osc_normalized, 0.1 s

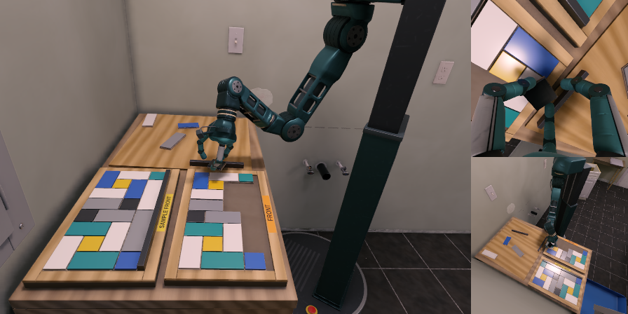R 339 344 80, 28 6 -96, 67 -72 15, 50, tips 0 -35 152, 26 15 151, -30 18 152. Base. Camera -156 1027 565, 45 -75 -49, -84 -54 6

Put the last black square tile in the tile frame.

[-0.115, 0.087, -0.005, -0.001, -0.002, 0.076, 0.53, 0.000, 0.000, 0.000, 0.000, 0.000, 0.000, 0.000, 0.000, 0.000, 0.000, 0.000, 0.000]
